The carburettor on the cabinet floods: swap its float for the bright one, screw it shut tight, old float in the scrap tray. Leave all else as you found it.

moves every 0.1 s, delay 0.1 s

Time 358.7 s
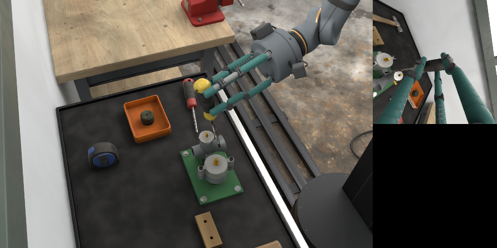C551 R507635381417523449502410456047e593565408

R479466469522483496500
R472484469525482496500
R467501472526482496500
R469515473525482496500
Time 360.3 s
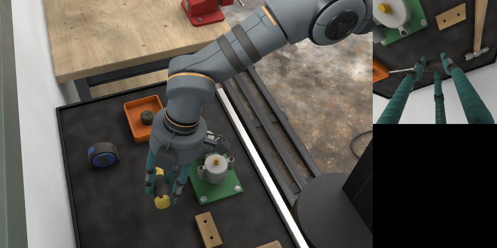C551 R484682353479597489564505423046e553586377

R502531501506496499500
R501525501503498500500
R500519500
R500512500
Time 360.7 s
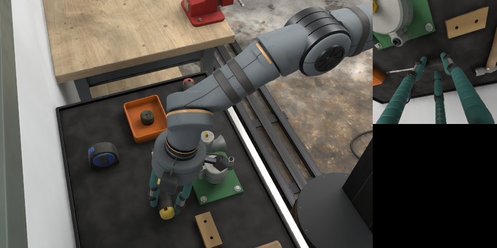C551 R485695353481598496568510427046e551601375

R500507500
hold
hold
hold
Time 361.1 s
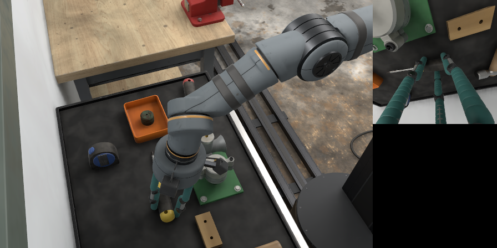C551 R485697353481598495568510427046e551604375

R500500500500500500519
hold
hold
hold
hold
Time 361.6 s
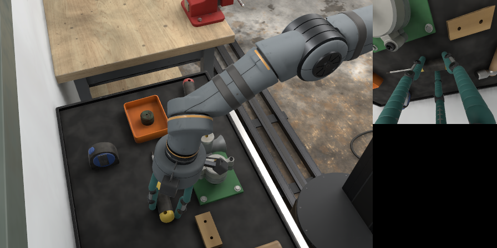C551 R485697353481598495568510427062e551604375

hold
hold
hold
R502490501500500500534
R504479501
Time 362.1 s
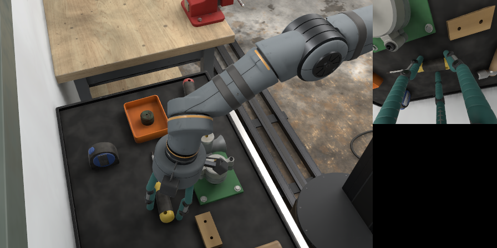C551 R485696353481598495568510427066e551602375

R507468501e506467496
R509461502
R510455502
R510450503
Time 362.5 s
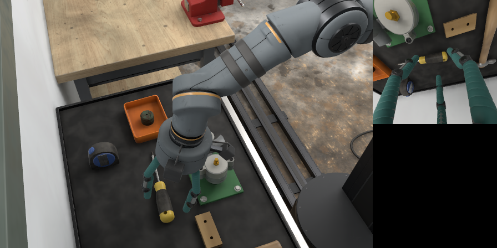C551 R488679354480598495568510427097e555585374

R510449504
R510450503
R509456502
R508462502
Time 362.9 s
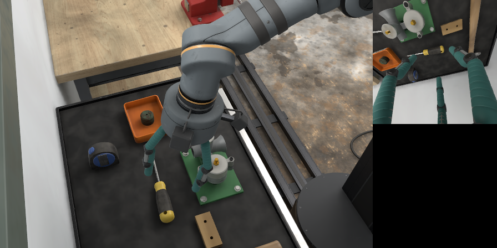C551 R492658355480598495568510427099e561569376

R506470501
R504478501
R502489501
R501497500
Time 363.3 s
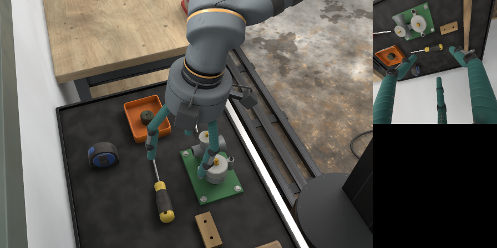C551 R494648355480598495568510427099e563564377

hold
hold
hold
hold
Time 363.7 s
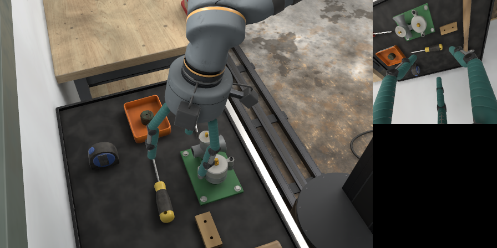C551 R494648355481598495568510427099e563564377

hold
hold
hold
hold
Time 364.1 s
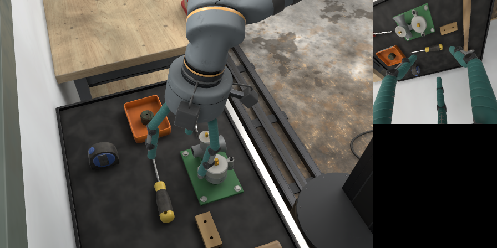C551 R494648355481598495568510427099e563564377

hold
hold
hold
hold
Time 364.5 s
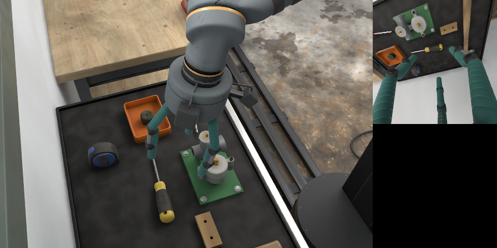C551 R494648355481598495568510427099e563564377

done
